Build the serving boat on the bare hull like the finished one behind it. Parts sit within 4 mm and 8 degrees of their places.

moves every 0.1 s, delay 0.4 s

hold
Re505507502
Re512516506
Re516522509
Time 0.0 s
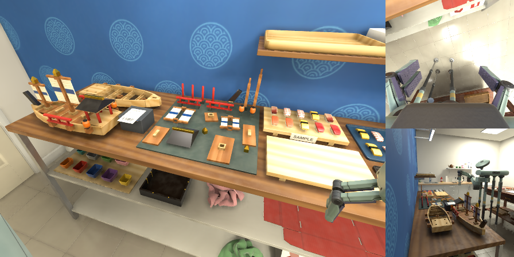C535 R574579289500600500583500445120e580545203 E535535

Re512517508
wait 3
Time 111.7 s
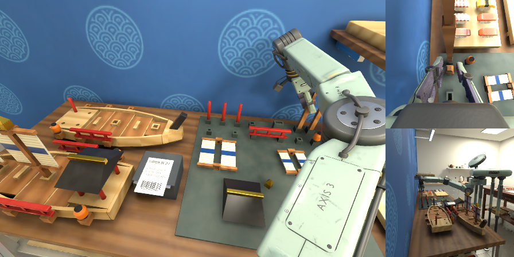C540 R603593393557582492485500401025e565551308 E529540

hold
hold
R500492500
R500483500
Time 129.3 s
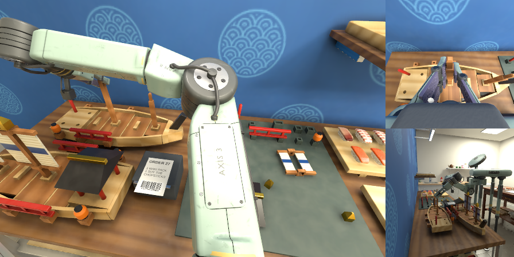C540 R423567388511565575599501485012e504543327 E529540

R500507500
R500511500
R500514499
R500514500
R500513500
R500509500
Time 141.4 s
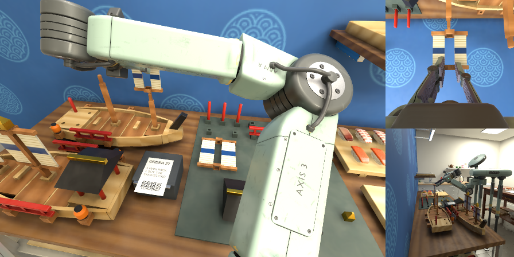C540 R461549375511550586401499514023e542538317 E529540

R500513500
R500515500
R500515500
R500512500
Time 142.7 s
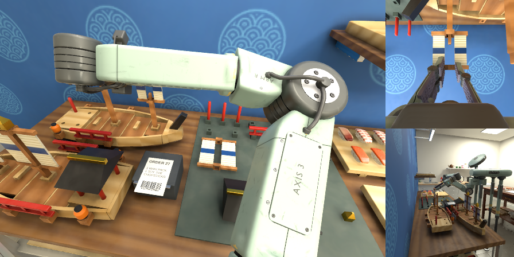C540 R461559375512550586401500515023e543542319 E529540

R500518500
R500516500
R500513500
R500510499
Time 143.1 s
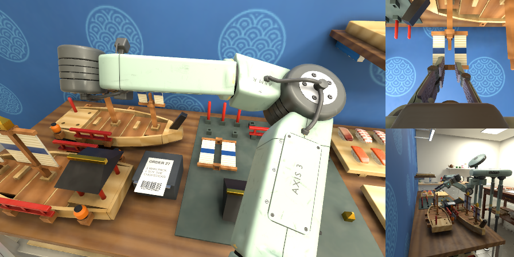C540 R461564375513550586401500515023e544544319 E529540

R500507500
R500505500
R500504500
hold
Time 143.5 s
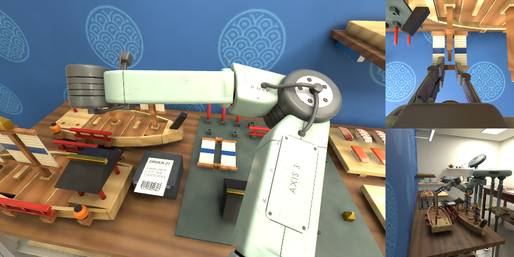C540 R461571375512550586401500515023e544546320 E529540

R500501500
hold
hold
R500503500
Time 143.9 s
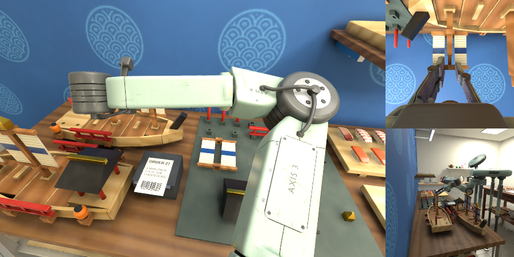C540 R461573375512550586401500515023e544547321 E529540

R500507500
R500511500
R500512500
R500510500
R500506500
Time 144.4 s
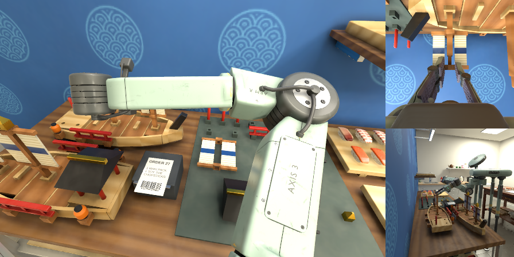C540 R461574375512550586401500515023e544548321 E529540

hold
hold
hold
R500500500500500500512
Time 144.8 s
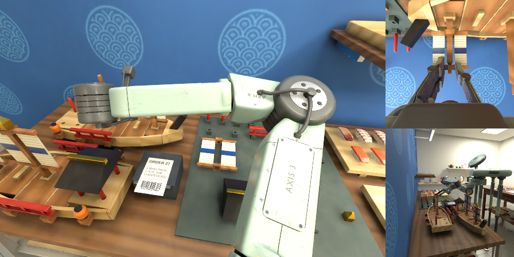C540 R461578375512550586401500515023e544549322 E529540

hold
hold
hold
hold
hold
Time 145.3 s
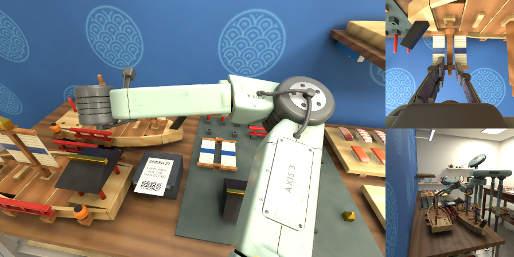C540 R461579375512550586401500515026e544549322 E529540

R499498496
R498494490
R497491483498497496505
R497490477493493490500
R500492474489490486500
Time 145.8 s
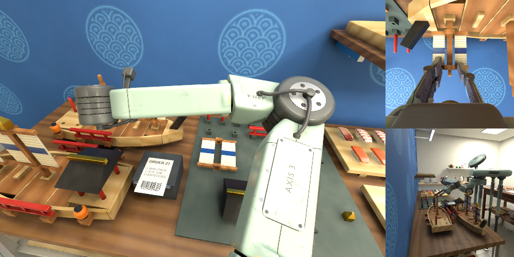C540 R461579375512550586401500515035e544549322 E529540

R503496472487487484500
R509501475485485483500e511497493
R515506481485485484500
R520510487485483485500
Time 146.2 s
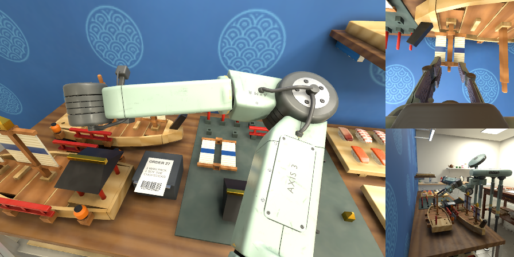C540 R460575367512554583401510507040e544544320 E529540

R524511493485482485500
R525510497485482486500
R524509500485480487500
R524509501485479488500e521518491
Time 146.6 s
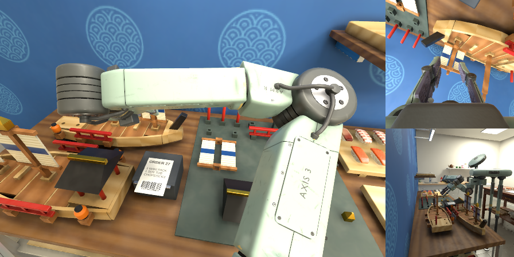C540 R465576357509568573408533481040e551545316 E529540

R524508502485479489500
R523508503486478490500e517506487
R523507503486477490500e516498484
R523507503487477491500e514503488
